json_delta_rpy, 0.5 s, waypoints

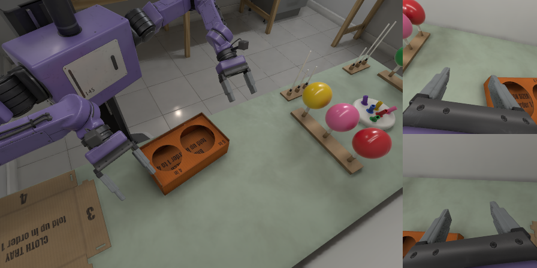R 509 -192 215, 84 -7 -53, -8 -100 0, 80. L 546 253 197, 77 -35 -53, -41 -91 0, 80. Base. Camera 745 -266 714, -33 47 -82, 79 61 3

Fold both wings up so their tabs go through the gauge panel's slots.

{"done": true}
